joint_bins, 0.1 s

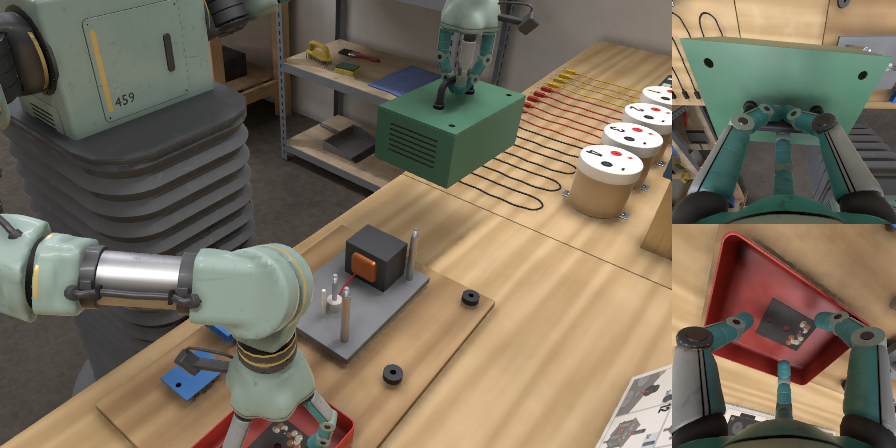R joints 86 32 -95 75 -121 98 103, 593 -214 49, 0 0 -100, -1 100 0, 77, tips 0 -47 147, 40 23 147, -40 23 146. L joints 121 49 -106 91 -111 121 -60, 501 316 295, 0 0 -100, 50 -86 0, 0, tips 0 4 146, 5 -5 146, -5 -4 147. Torso joints 332. Base. Camera 869 -458 632, -50 63 -60, 77 63 2

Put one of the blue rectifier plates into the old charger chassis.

133 131 128 135 129 133 129 143 128 127 128 129 129 128 126 129 128 128 128 128 128 128 128 128 86 128 128 128 128 128 128 128 128 128 128 128 128 128
